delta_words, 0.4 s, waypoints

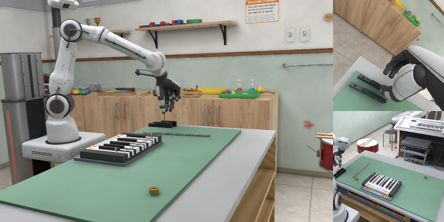R -14 284 1707, 0 100 0, 44 0 90, 33, tips 21 41 177, 33 94 178, 9 95 178, -14 57 94, -31 56 84. Base. Camera 387, -1 17 99, 100 4 0

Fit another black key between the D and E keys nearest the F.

R left 2 down 41 away 4 tipaway 0 close 14t500508499i500492500m500492500r500500500l501500499 B500500500
